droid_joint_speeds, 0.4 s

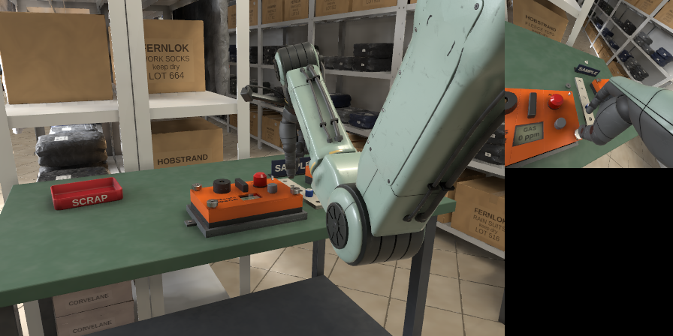R joints 6 24 105 -17 -94 23, 681 -102 113, 1 1 -100, 82 -58 1, 16, tips 20 31 148, 20 81 150, 8 52 89, -14 48 80. Torso joints 661. Base. Camera -110 280 367, 90 -32 -28, -34 -94 0

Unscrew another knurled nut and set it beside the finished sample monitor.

[-0.10, -0.07, 0.17, -0.30, -0.24, 0.36, 0.86, 0.000, 0.000, 0.000, 0.000, 0.000, 0.000, 0.000, 0.000, 0.000, 0.000, 0.000, 0.000, 0.000, 0.000, 0.000, 0.000]
